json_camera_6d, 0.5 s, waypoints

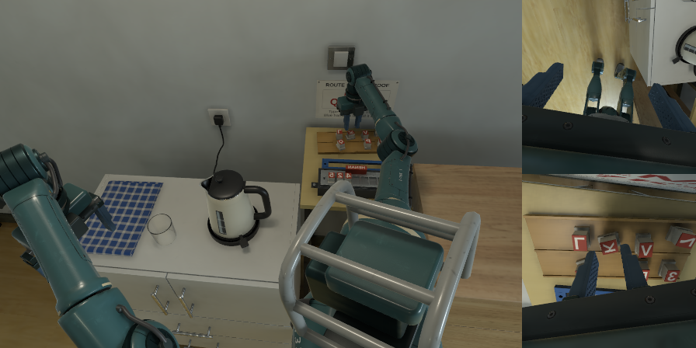R 328 -176 1297, 8 67 73, 98 -20 7, 30. L -313 136 635, 8 67 74, 47 -68 56, 110. Base. Camera 934, -8 -67 -74
{"right": {"position": [0.328, -0.176, 1.297], "rotation": [-0.195, -0.710, 0.676, 0.977, -0.200, 0.072], "gripper": 0.030}, "left": {"position": [-0.313, 0.136, 0.635], "rotation": [-0.876, -0.306, 0.372, 0.475, -0.678, 0.562], "gripper": 0.110}, "base": [0.000, 0.000, 0.000]}

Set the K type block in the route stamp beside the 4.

{"right": {"position": [0.332, -0.154, 1.323], "rotation": [-0.206, -0.710, 0.674, 0.974, -0.212, 0.075], "gripper": 0.030}, "left": {"position": [-0.313, 0.136, 0.635], "rotation": [-0.876, -0.305, 0.373, 0.475, -0.677, 0.562], "gripper": 0.110}, "base": [0.000, 0.000, 0.000]}
